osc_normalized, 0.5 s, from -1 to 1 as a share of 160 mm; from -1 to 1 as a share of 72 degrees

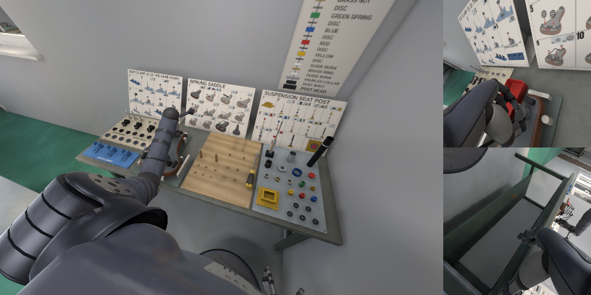R 229 -164 702, 95 -2 -30, -5 98 -22, 96, tips 15 -12 123, 21 106 124, 4 106 125, -13 107 122, -28 104 102. L 515 595 860, 0 0 -100, -45 -89 0, 0, tips 20 -35 107, 19 -55 109, 7 -45 63, -10 -42 56, -22 -41 51. Head 32 49. Camera 116 41 1450, 56 35 -75, 52 -85 0

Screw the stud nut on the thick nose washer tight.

[0.000, 0.000, 0.000, 0.000, 0.000, 0.000, -1.00, 0.000, 0.000, 0.000, 0.000, 0.000, 0.000, 0.000, 0.000, 0.000, 0.000, 0.000, 0.000, 0.000, 0.000, 0.000, 0.011, 0.003, -0.005, 0.001, 0.001, -0.383, 1.00, -0.006, 0.000, -0.005, 0.000, 0.000, 0.000, 0.000, 0.000, 0.000, 0.000, 0.000, 0.000, 0.000, 0.000, 0.000, 0.000, 0.000]
